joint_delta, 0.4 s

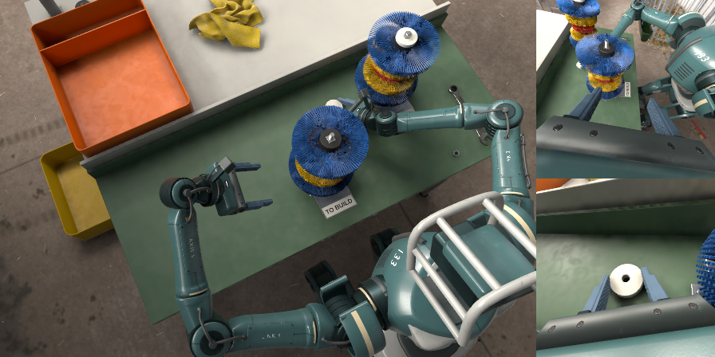R joints 89 37 -112 96 -154 35 79, 622 -107 17, 76 31 -57, 38 -93 -1, 53. L joints 132 66 -110 85 -22 94 -67, 406 267 341, -12 -81 -58, -99 14 0, 79. Torso joints 247. Base. Camera 152 371 1279, 26 -13 -96, -44 -90 0

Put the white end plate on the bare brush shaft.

R516507501517519508489490 L500501500501500500500500 B500500500
